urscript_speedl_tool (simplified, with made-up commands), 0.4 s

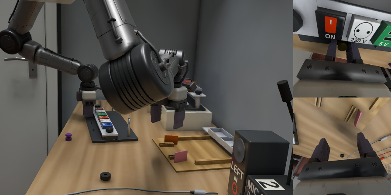R 73 238 799, 0 100 0, 79 0 -61, 69. L -230 332 1156, 0 100 0, 28 0 -96, 27. Camera 362, 1 21 98, 100 -6 0

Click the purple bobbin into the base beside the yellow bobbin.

right: speedl(in_tool([0.000, 0.000, 0.000, 0.00, 0.00, 0.00]), a=5)
right: rq_move(68)
left: speedl(in_tool([0.000, 0.000, -0.038, 0.00, 0.00, 0.00]), a=5)
left: rq_move(164)
